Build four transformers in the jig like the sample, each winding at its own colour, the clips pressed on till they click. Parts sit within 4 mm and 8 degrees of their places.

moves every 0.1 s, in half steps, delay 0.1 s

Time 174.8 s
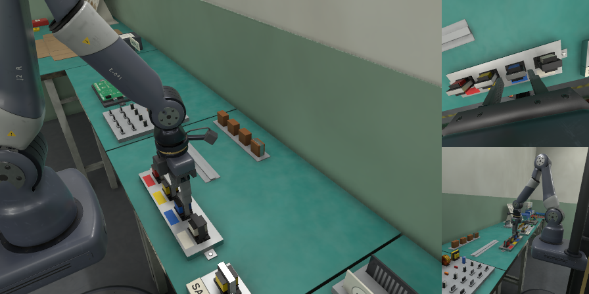C535 R473636395502600501549500413054e431505381

R553502566499500503500
R562508577
R568510581
R567510582
R567512582
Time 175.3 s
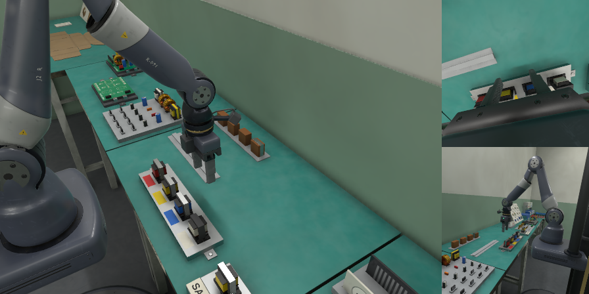C535 R490637414500600500549500413059e444513393

R567512582500500500500
R566510580
R566510580
R566510580
R566510580
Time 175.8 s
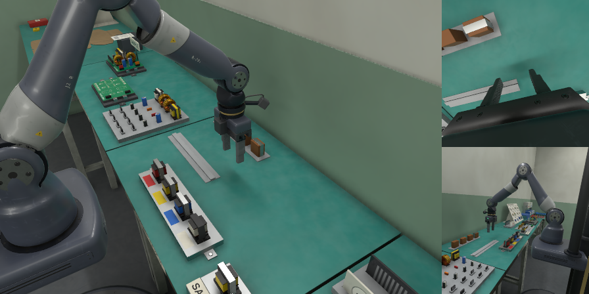C535 R508640437500600500549500413059e456526406

R561508575500500500500
R555506567
R541502550
R525498530
R510496513
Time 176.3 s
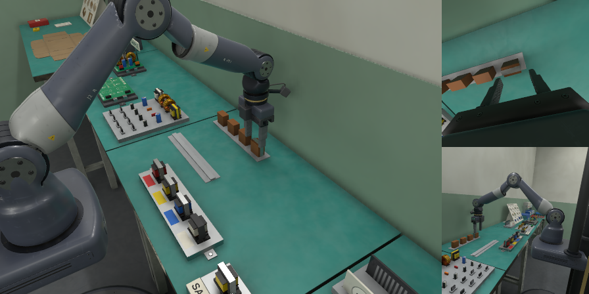C535 R523643455499600499549500413059e464540415

hold
R499498498
hold
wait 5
R498512496
R498524496
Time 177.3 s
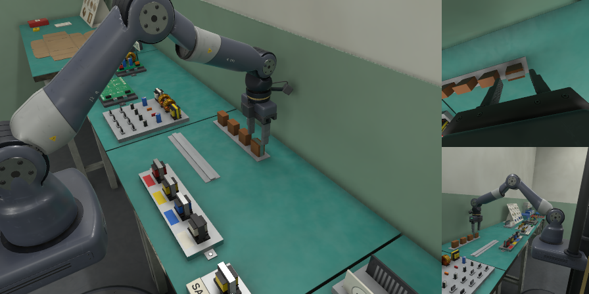C535 R523643456500600500549500413059e464540415

R499528498
R500526500
R499518498
R499510498
R499504498
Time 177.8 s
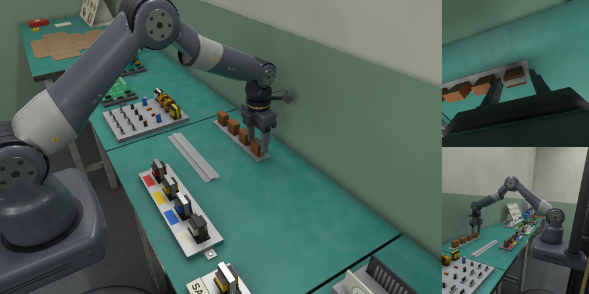C535 R523650456500600500549500413059e466543416

hold
R499500498500500500460
R499498498500500500460
R499498498500500500460
R499498498500500500460
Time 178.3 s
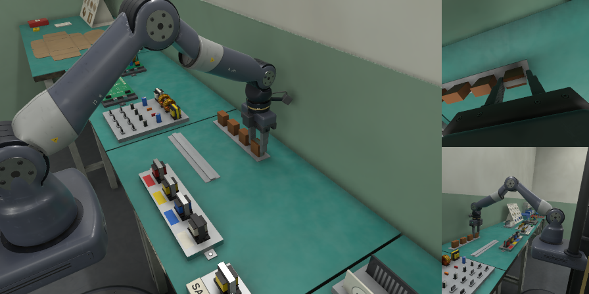C535 R523650456500600500549500413045e466544416

R499498498500500500490
R499498498500500500490
R499496498500500500490
R499486498
R499470498
R497448499
R497430497
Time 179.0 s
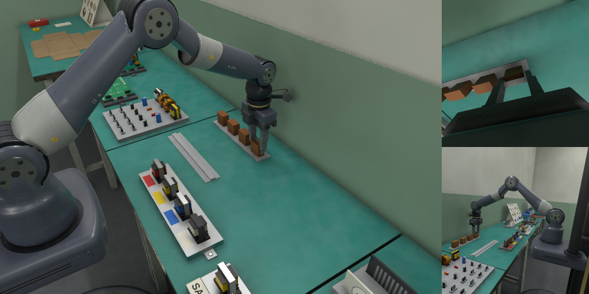C535 R523646456500600499549500413044e464540415

R496430491
R492440477
R479462450
R467480425
R461490410
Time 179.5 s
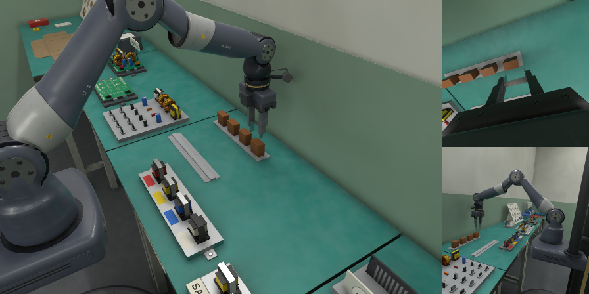C535 R520631448500600499549500413044e458528407

R459496407
R459502407
R458502405
R458502405500500500500
R459504407
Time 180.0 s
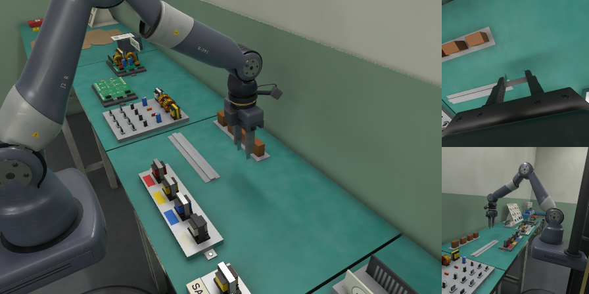C535 R509631423500600500550500413044e450516394

R459506407
R460506404
R460504404
R460504408
R462504414
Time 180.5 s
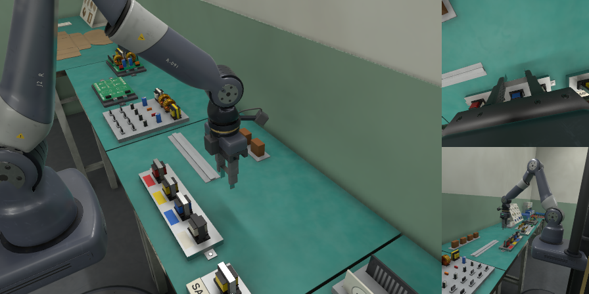C535 R498632397500600500549500413044e443510381

R466504421
R475502446
R484500466
R492498484
hold
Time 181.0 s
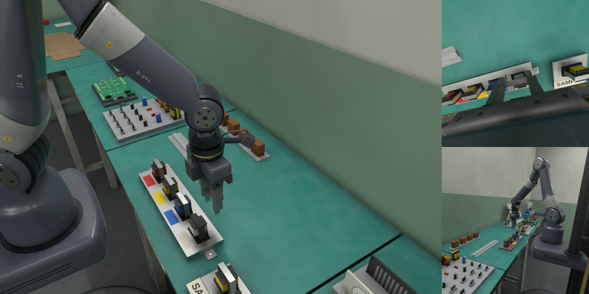C535 R491633381500600500549500413044e439507376

R500500500
hold
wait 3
R501500502
hold
hold
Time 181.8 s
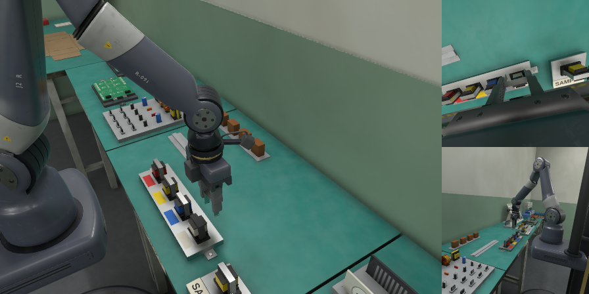C535 R491633381500600500549500413044e439508376

hold
R482502491
R467504482
R464504479
R468504479
R480506485
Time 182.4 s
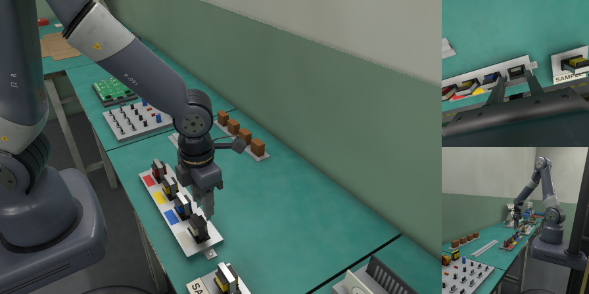C535 R485634378500600500549500413044e436506374

R490508493
R495508498
R497508499
R500510500
R500516500
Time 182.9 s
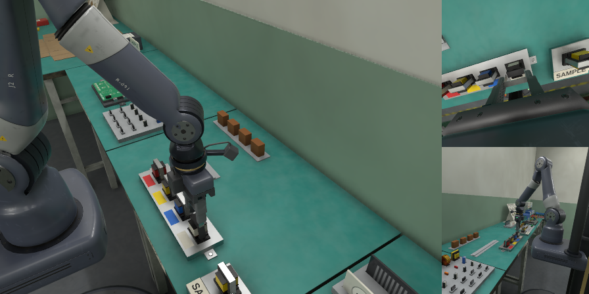C535 R483636376500600500549500413044e437507374

R500522500
R500526500
R500528500
R498526501
R498524501
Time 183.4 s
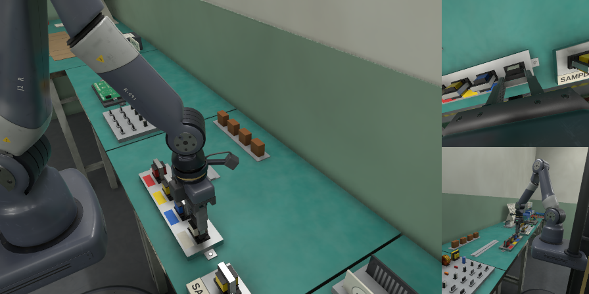C535 R483643377500600500549500413044e444510374

R500520500
R499516498
R499518498
R499520498
hold
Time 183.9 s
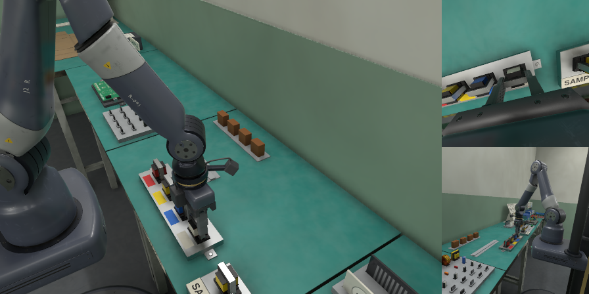C535 R482646377500600500549500413045e446511374

hold
R499510498
R499502498
R499498498
R499494498
hold
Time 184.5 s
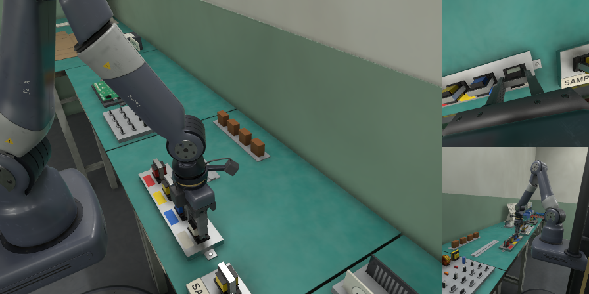C535 R482646377500600500549500413044e445511374

hold
hold
R500500500
R500504500
hold
R500500500500500500510
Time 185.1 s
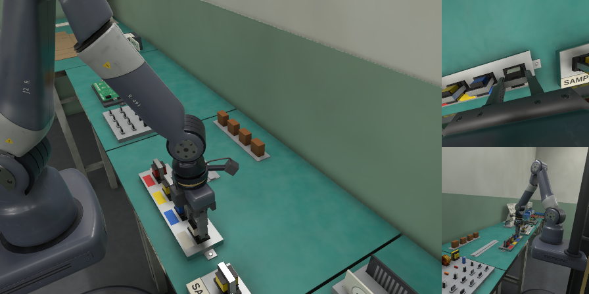C535 R482646377500600500549500413044e446511374

hold
hold
hold
R500496500
R499484498
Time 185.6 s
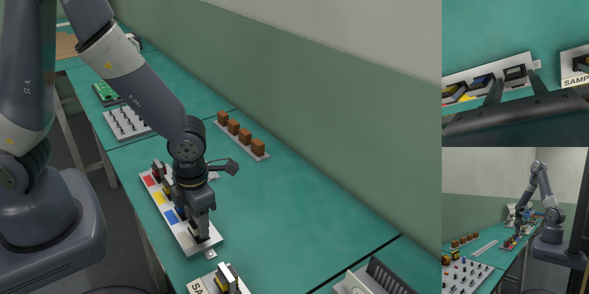C535 R482646377499600500549500413054e446511374

R500468500
R503444501
R509422505500500500526
R516414510
R522416514
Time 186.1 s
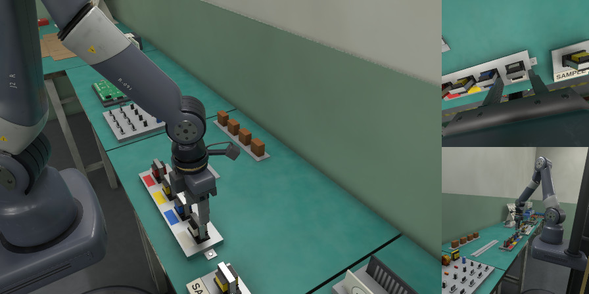C535 R484631377500600500549500413064e432504374

R520434510
R514460507
R506482504
hold
hold
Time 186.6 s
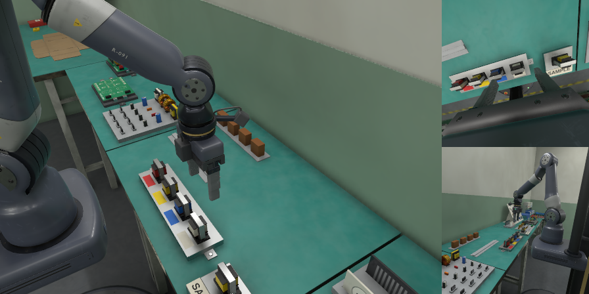C535 R488619380500600500549500413080e426503374

hold
hold
hold
R499502498
hold
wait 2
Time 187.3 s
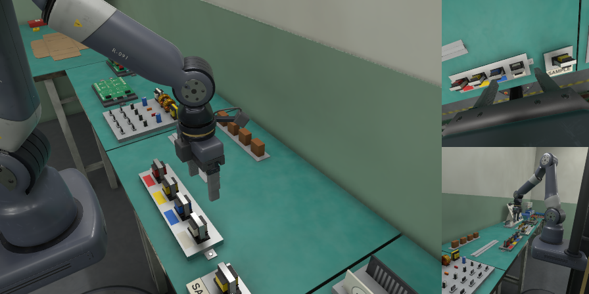C535 R488619380500600500549500413080e427503374

hold
hold
hold
hold
hold
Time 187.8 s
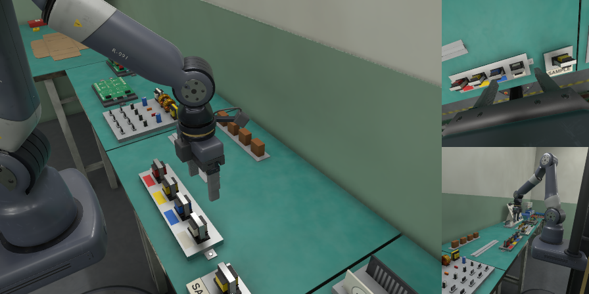C535 R488619380500600500549500413080e427503374

hold
hold
hold
hold
hold
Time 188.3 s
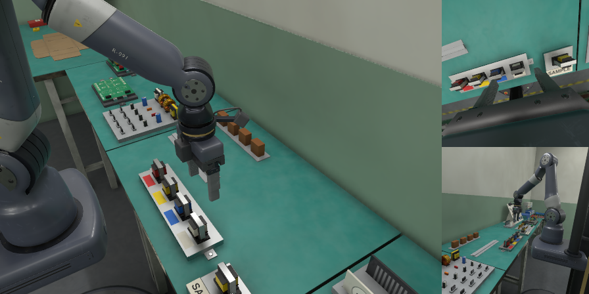C535 R488619380500600500549500413080e427503374

done
